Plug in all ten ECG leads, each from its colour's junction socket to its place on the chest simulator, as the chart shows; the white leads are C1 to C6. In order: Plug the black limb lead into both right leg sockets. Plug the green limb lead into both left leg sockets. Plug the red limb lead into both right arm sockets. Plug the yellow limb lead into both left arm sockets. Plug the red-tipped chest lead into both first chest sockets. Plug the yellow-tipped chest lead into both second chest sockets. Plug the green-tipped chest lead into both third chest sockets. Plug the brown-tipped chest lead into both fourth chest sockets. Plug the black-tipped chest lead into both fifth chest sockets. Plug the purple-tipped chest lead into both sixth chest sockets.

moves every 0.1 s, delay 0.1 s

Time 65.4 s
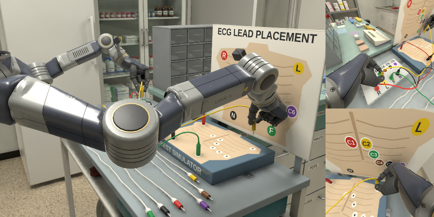C519 R564577442480583553594501535001t514535625i516556626m507545563r490543556l478542551e485551364 L479577532515583446404500473000t514464625i516442626m507455565r490458558l479459552e375563540

R500517501 L497517497i501507498m500501502e497510496
R499506500t501509497i502492497 L498507499l500501501
Rt500506498i501495498m500499502r500499501l501499501 Lr500500501
Rm500499503r500499502l501499502
Rt501506498m500499503r500499503
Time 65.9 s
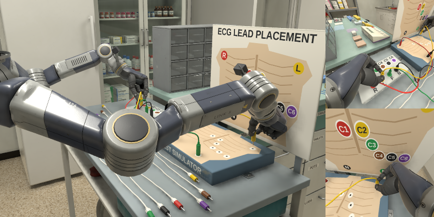C519 R564583443480582554594501535001t514535625i516557626m507544564r490542557l478542552e484556366 L478584531515582445404500473000t514464625i516442626m507456567r490458560l478460554e372569538

Rm500500502l500499502
hold
hold
hold
L499500500499500500500
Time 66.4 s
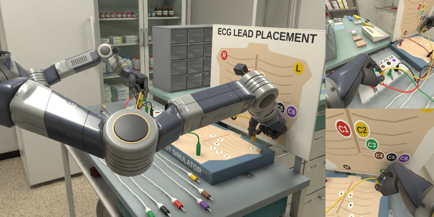C519 R564583443480582554594501535001t514535624i516557626m507544567r490542559l478540554e484556366 L478584531515582445404500473000t514464625i516442626m507456567r490458560l478460554e372568538

L499501500495500499500
R499500500 L499503501491500498500
R499503500502500501500 L499505502490500498500
R499505500503500502500 L499505502491500498500
R499505499502500502500 L499504500494500499500
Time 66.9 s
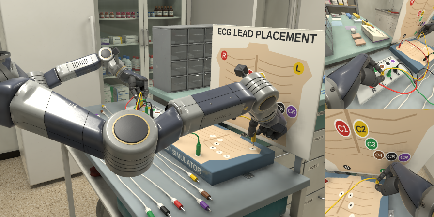C519 R564584443479581555594501535001t514535624i516557626m507544567r490542559l478540554e484556366 L478585531517574435404499473000t514464625i516442626m507456567r490458560l478460554e372571537

R499504499 L499504499
R499504500 L499504500
R499504500 L499504500
L499503500
R498501500
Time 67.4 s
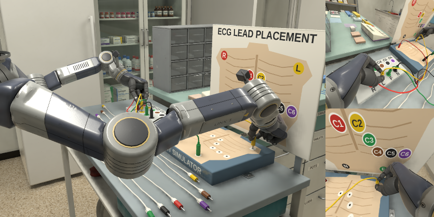C519 R565587443478580556594502535001t514535624i516557626m507544567r490542559l478540554e484558367 L478587531518572432404498473000t514464625i516442626m507456567r490458560l478460554e373574536

hold
hold
hold
L499500499
Ri501494498m500500501r500500501
